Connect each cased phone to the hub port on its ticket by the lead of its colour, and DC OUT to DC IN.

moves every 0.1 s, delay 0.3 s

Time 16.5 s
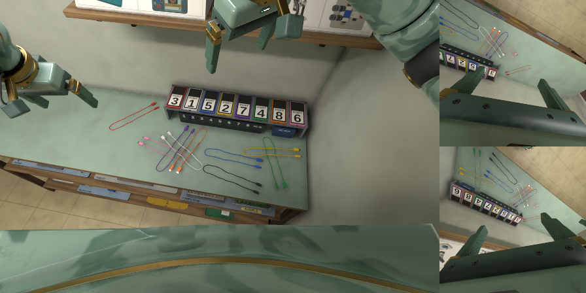C560 R509564337484596521419500441110e581545312 L410597334499597526400500497110e385579263 E499560

B521532511
B522536512
B523539513
B525541514
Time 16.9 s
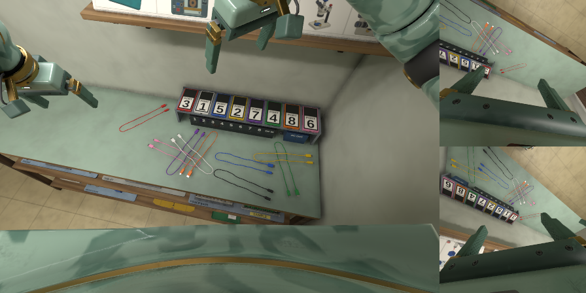C560 R509565337485597521419500441110e581545313 L411597334499597526400500497110e385579263 E499560

B526542515
B526542515
B525541514
B524540513
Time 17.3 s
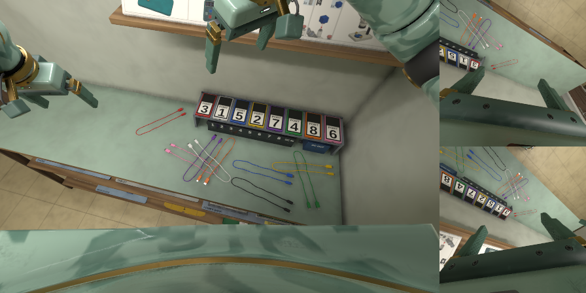C560 R509565337485597521419500441110e581545312 L411597334499597526400500497110e385579263 E499560

B523537513
B521533512
B518529510
B515525508
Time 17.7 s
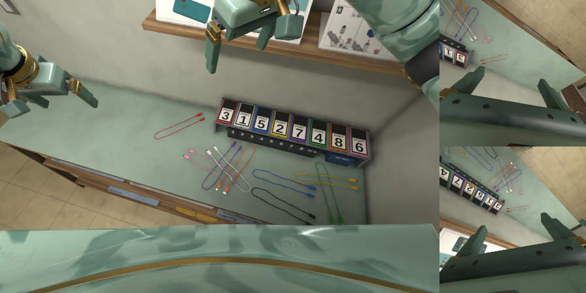C560 R509565337485597521419500441110e581545312 L411597334499597526400500497110e385579262 E499560

B512520507
B509514505
B505508503
hold
